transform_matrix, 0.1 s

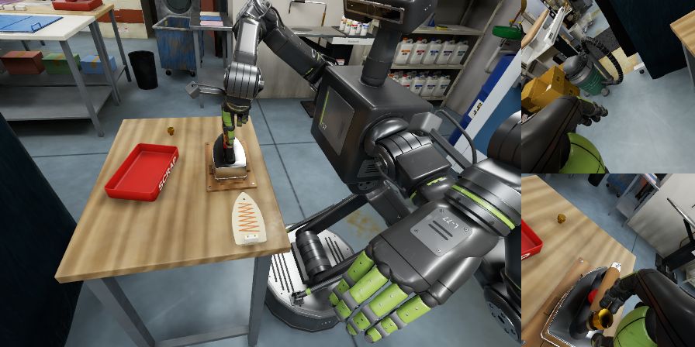R 397 -18 1015, 1 0 -100, -1 -100 0, 32, tips 15 23 125, 24 70 126, 6 70 126, -10 40 66, -21 39 59. L 269 480 1098, 1 0 -100, -97 -26 -1, 96, tips 15 12 123, 21 -106 124, 4 -106 125, -13 -107 122, -28 -104 102. Base. Camera 462 596 1406, -20 -73 -65, -98 20 6
right matrix: 1.000 -0.014 0.007 0.397 -0.014 -1.000 0.003 -0.018 0.007 -0.003 -1.000 1.015; gripper: 0.032; thumb: 0.015 0.023 0.125; index: 0.024 0.070 0.126; middle: 0.006 0.070 0.126; ring: -0.010 0.040 0.066; little: -0.021 0.039 0.059
left matrix: 0.257 -0.966 0.009 0.269 -0.966 -0.257 0.000 0.480 0.003 -0.009 -1.000 1.098; gripper: 0.096; thumb: 0.015 0.012 0.123; index: 0.021 -0.106 0.124; middle: 0.004 -0.106 0.125; ring: -0.013 -0.107 0.122; little: -0.028 -0.104 0.102
base: 0.000 0.000 0.000

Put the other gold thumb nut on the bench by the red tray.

right matrix: 0.881 -0.474 0.006 0.399 -0.474 -0.881 -0.002 -0.021 0.006 -0.002 -1.000 1.013; index: 0.024 0.071 0.125
left matrix: 0.257 -0.966 0.009 0.270 -0.966 -0.257 -0.001 0.479 0.003 -0.008 -1.000 1.099
